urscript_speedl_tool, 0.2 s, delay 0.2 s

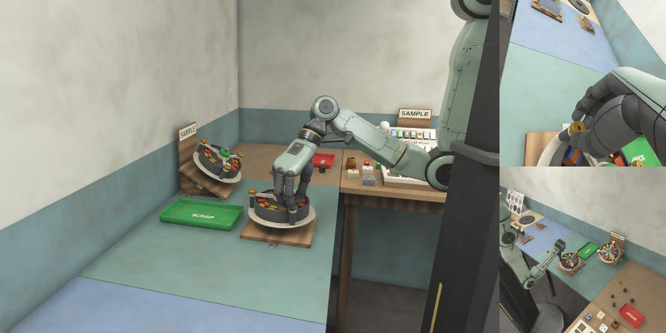R 114 388 854, -4 100 1, -75 -2 -66, 15, tips 18 36 149, 31 71 149, 8 70 150, -14 52 67. Base. Camera 512, 0 32 95, 100 0 0

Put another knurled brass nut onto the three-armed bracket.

speedl(in_tool([-0.001, 0.001, 0.003, 0.01, -0.01, 0.44]), a=5)
rq_move(254)
set_thumb([0.000, 0.000, 0.000])
set_index([0.000, 0.000, 0.000])
set_middle([0.000, 0.000, 0.000])
set_ring([0.000, 0.000, 0.000])
set_base([0.000, 0.000, 0.00])
